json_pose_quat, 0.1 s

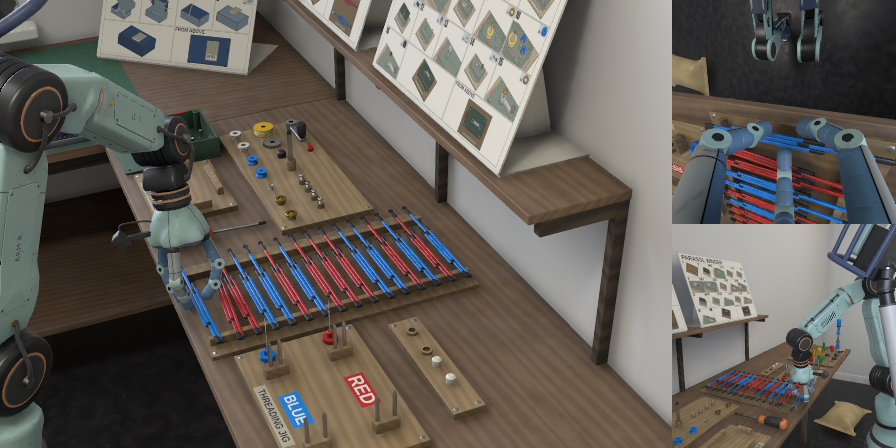R 289 139 26, 1 -30 -96, 47 84 -26, 32, tips 0 -24 147, 21 12 146, -21 12 146. Base. Camera 73 -1149 952, 29 80 -53, 93 -36 -4
{"arm": {"position": [0.289, 0.139, 0.026], "rotation": [0.040, 0.239, 0.959, -0.144], "gripper": 0.032, "thumb": [0.000, -0.024, 0.147], "index": [0.021, 0.012, 0.146], "middle": [-0.021, 0.012, 0.146]}, "base": [0.000, 0.000, 0.000]}

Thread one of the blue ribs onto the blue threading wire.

{"arm": {"position": [0.290, 0.136, 0.024], "rotation": [0.020, 0.241, 0.968, -0.070], "thumb": [0.000, -0.024, 0.146], "index": [0.022, 0.012, 0.146], "middle": [-0.021, 0.013, 0.147]}}
